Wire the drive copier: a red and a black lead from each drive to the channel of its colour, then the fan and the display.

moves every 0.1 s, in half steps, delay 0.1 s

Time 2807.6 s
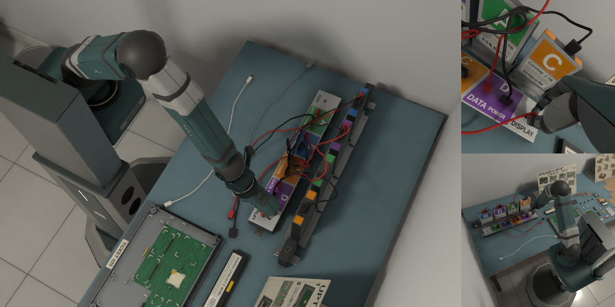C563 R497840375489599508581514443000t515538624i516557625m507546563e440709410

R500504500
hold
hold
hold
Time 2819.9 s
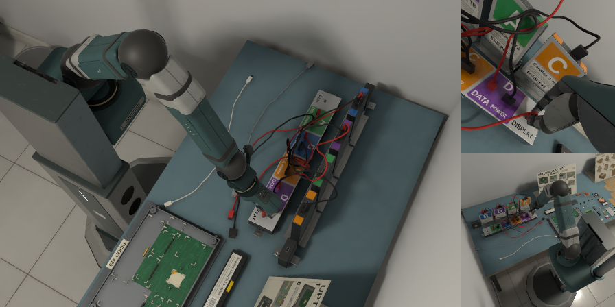C563 R498841375487599504585514449000t515538624i516557625m507546563e441709411

hold
hold
R500502500
R500504500
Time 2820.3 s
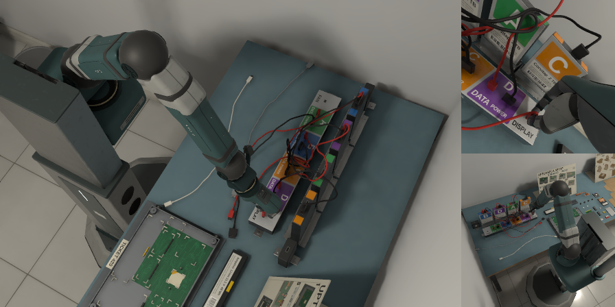C563 R498841376487599504585514449000t515538624i516557625m507546563e441710411

R500504500
hold
hold
R500502500
R500504500
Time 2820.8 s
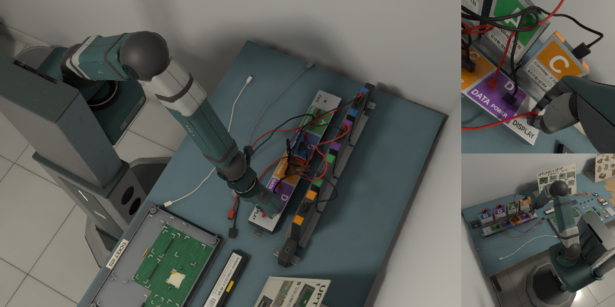C563 R498842375487599504585514449000t515538624i516557625m507546563e441710410

R500504500501500502500
hold
hold
R500504500500502500500
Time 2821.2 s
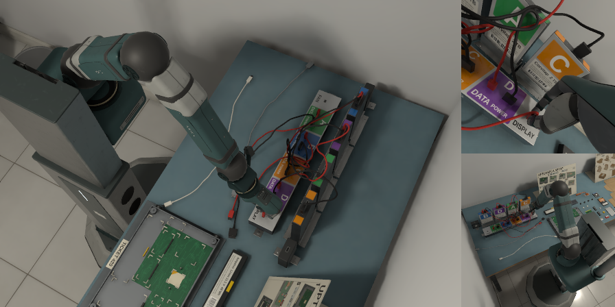C563 R498842375486599504585514449000t515538624i516557625m507546563e441710410

R500504500502504499500
R500504500503506497500
R497504500504510499500
R496504498507514497500
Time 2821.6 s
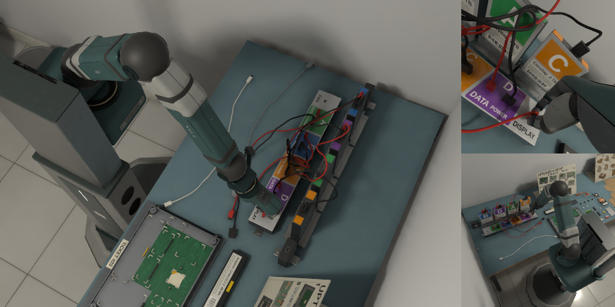C563 R498842375488599507583514445000t514538624i516557625m507546563e441710410

R496502495509518495500
R496502495506518495500
R497502497505514496500
R500502500502504499500
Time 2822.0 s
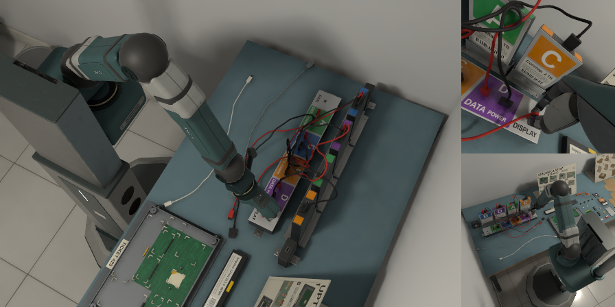C563 R497842375492599513576514437000t514538624i516557625m507546563e441710409

R501502502498496501500
R501502502497494503500
R501502502498496501500
hold
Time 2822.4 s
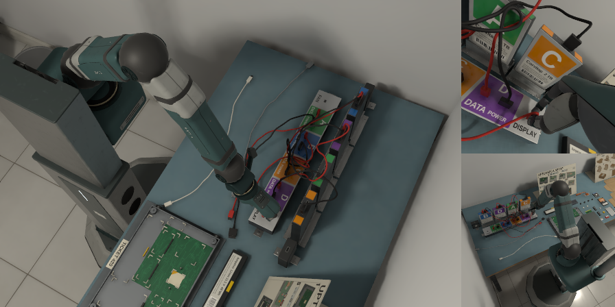C563 R498842375491599512578514439000t514538624i516557625m507546563e441710410

hold
Rt502507498i501494498
R500500500t500502499i500498499
Rt500499500i500501500
R500500500t500497500i500503500
R500498500t500495500i499505500
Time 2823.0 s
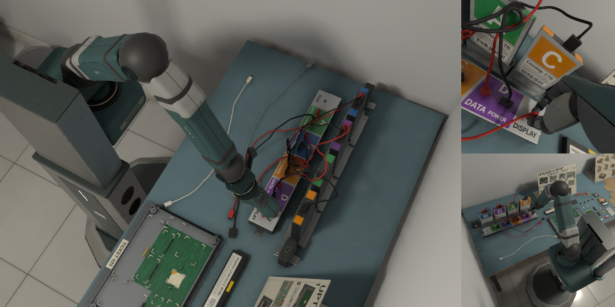C563 R498842375491599511578514439000t514537624i516558625m507546563e441710410

Rt501489500i499510500m500499505
Rt501491500i499507500m500500505
Rt501494500m500499505
hold
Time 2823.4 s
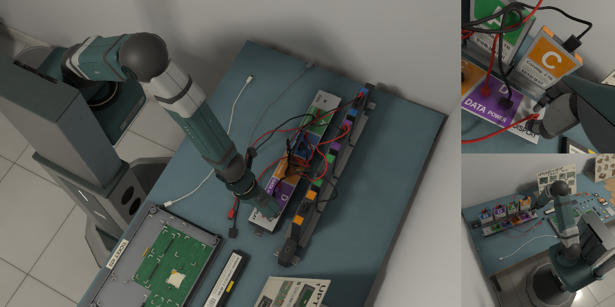C563 R498842375491599511578514439013t515528624i515566625m507545567e441710410

Rm500498505
R500496500m499499505
R501482502m499499504
R503466503m500500502
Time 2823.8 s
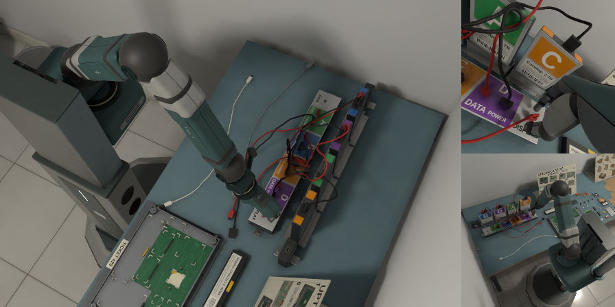C563 R498841375491599511578514439013t515527624i515567625m506543572e440709410

R506450511500498500500
R514438520502498499500m500501501
R527438543502494496500
R537448565498490491500
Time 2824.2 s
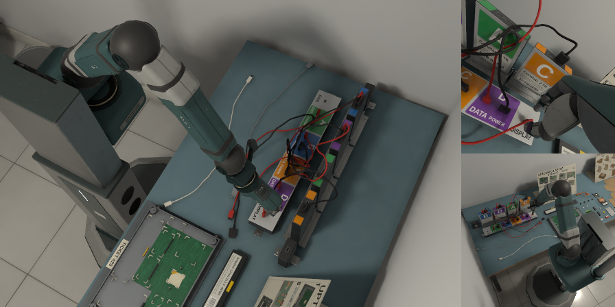C563 R500830378492599512579514440013t515527624i515567625m506543574e435702416

R546478582493484485500
R547504583491480482500
R533512556494486487500
R513506523
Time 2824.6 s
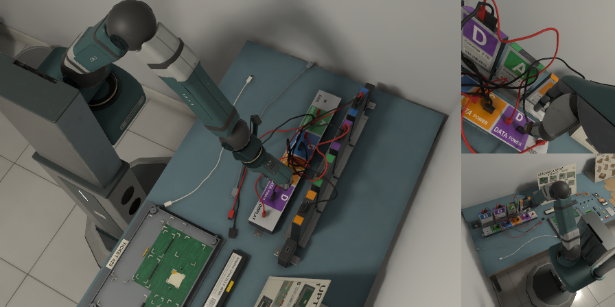C563 R509826394501600506586502449013t515527624i515567625m506544574e437701423

hold
hold
hold
R501500502
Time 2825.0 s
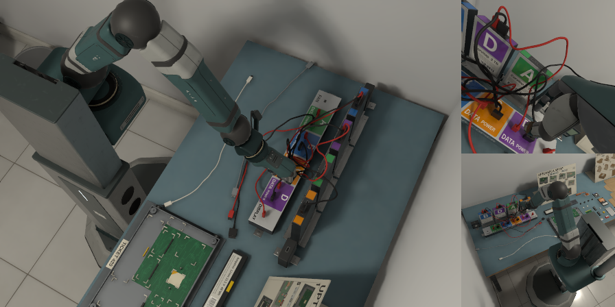C563 R510827395502600506587501450013t515527624i515567625m506544574e438701423

R501500502
hold
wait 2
B496500500
B486500500
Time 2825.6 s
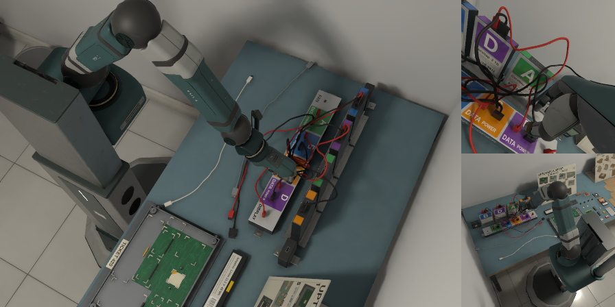C563 R510827395502600506587501450013t515527624i515567625m506544574e438701423

B471500500
B457500500
B446500499
B442500499
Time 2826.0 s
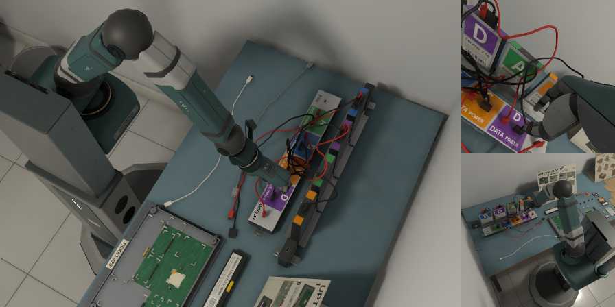C563 R503827383502600506587501450013t515527624i515567625m506544574e429701409

B442500499
B447500500
B456500500
B469500500
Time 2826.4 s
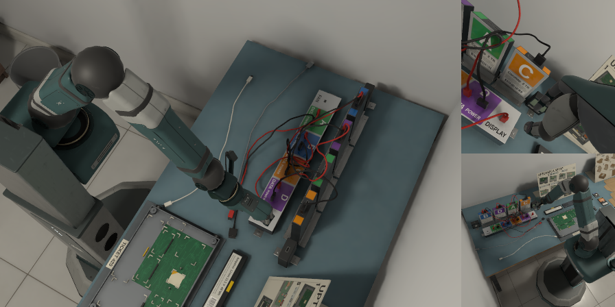C563 R491827362502600506586501450013t515527624i515567625m506544574e418701389

B485500500
hold
hold
hold
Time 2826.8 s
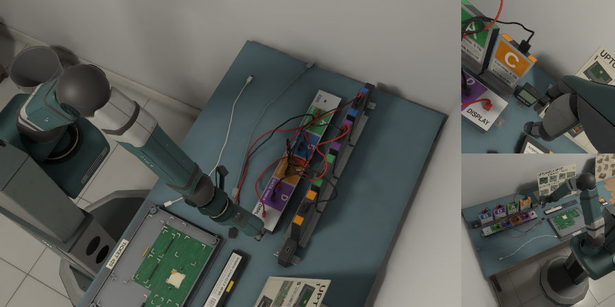C563 R489827357502600506586501450013t515527624i515567625m506544574e416701386

hold
hold
hold
R515508534496492493500
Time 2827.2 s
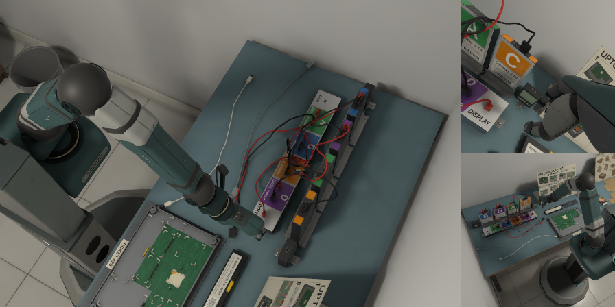C563 R489827357502600506586501450013t515527624i515567625m506544574e416701386

R529520564494484487500
R529538564494482489500
R522550546495484497500
R514550530496488498500
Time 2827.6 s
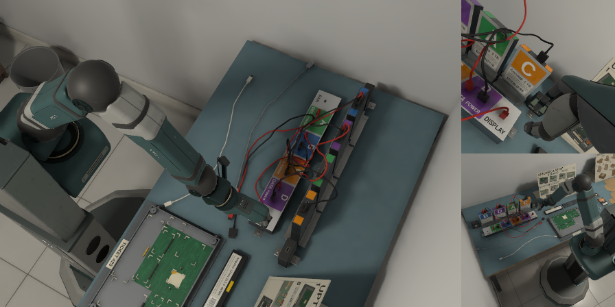C563 R494832368508600503591494459013t515527624i515567625m506544574e423706389

R508540519497492500500
R504522512
hold
hold
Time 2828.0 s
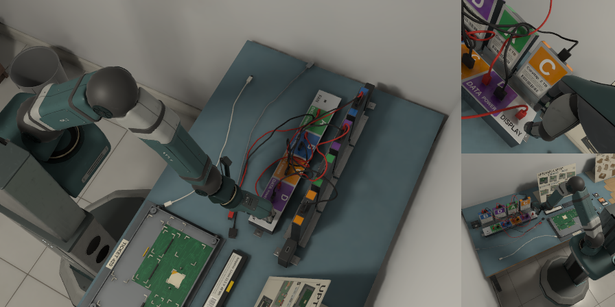C563 R495839371508600501593493464013t515527624i515567625m506544574e427709389

hold
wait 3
R499498498
hold
hold
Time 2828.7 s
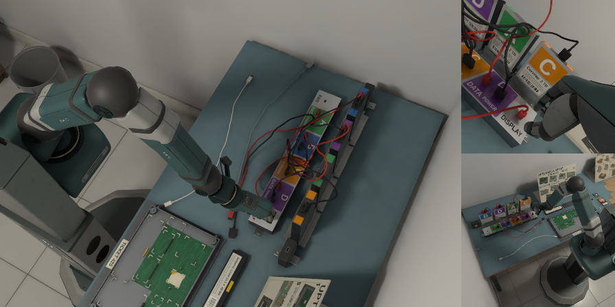C563 R495839371508600501593493464013t515527624i515567625m506544574e427709389

hold
R502512509493490501500t500502500i500497500
R504522517488482502500t501507499i501493499m500500498
R508522519t500502500i500498500m500500501
R507516515t501506499i501494499m500500498
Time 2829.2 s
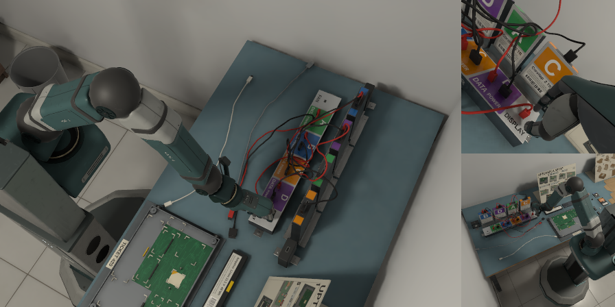C563 R496842373507600497595492471008t515530624i516563625m506544573e429712390

R505508509502498499500t500499500i499500500m500500501
R504502507t500504499i500495499m500500499
Rt500499500i499500500m500500501
Rt500504499i501496499m500500499
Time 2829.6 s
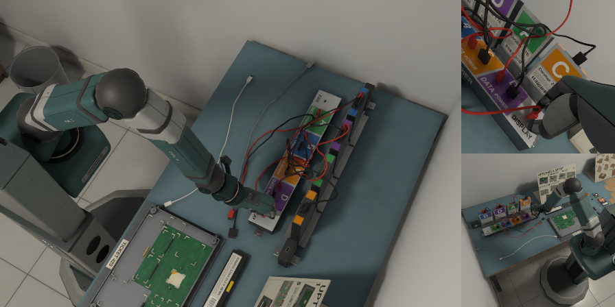C563 R497843375508600497596492472004t516532623i516560625m506544573e430713390

Rt500499500i500501500m500500501
Rt500503499i501497499m500500499
Rt500501501i500499501m500500502
Ri500499501m500500501
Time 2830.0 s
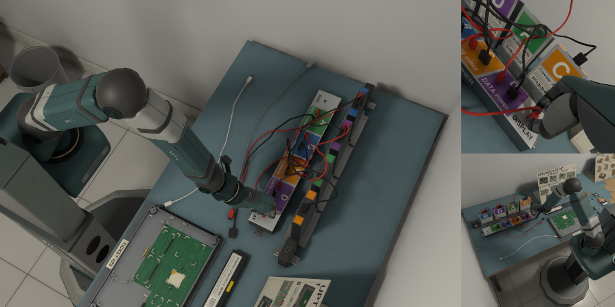C563 R497843375508600498596492472002t516534623i516559624m506544573e430713390

Rt499500501
Rt499503501i500497501
Ri500496500
Rt500504500i500495500
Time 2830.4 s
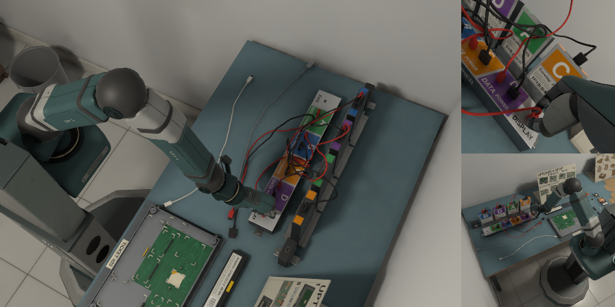C563 R497843375508600498596492472000t515535624i516558626m506543574e430713390

Ri500498500
Rt501505498i501494498
Rt501509497i502489496m500500497
Rt501512496i502486495
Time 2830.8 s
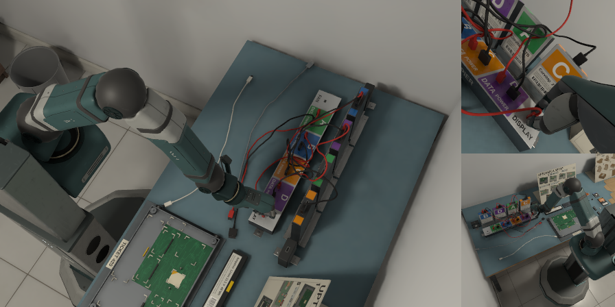C563 R497843375508600498596492472000t515537624i516556626m506543574e430713390

Rm500500497
Rm500500497
Rm500500497
Rm500500497
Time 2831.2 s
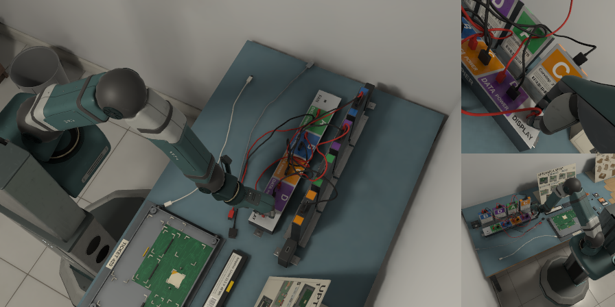C563 R497843375508600498596492472000t515537624i516555626m506544569e430713390

hold
Rm500500497
hold
hold
Rm500500497
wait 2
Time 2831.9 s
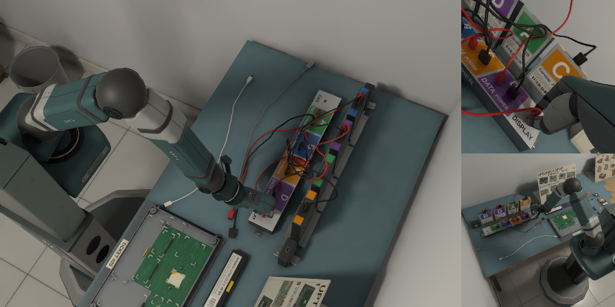C563 R497843375508600498596492472000t515537624i516555626m507544564e430713390

R500498500m500501498
R500496500
R500494500500500500500
R498492501
R500492500
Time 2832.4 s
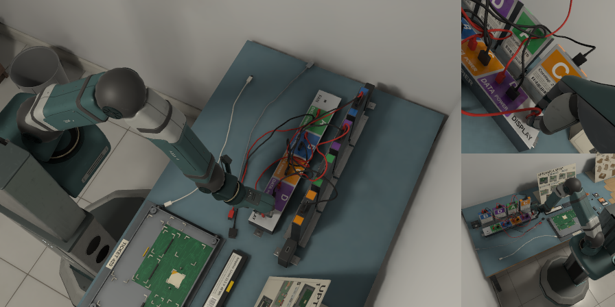C563 R497843375508600498596492472000t515537624i516555626m507545562e430712391

R500492500
R500492500
R500494500
R500496500
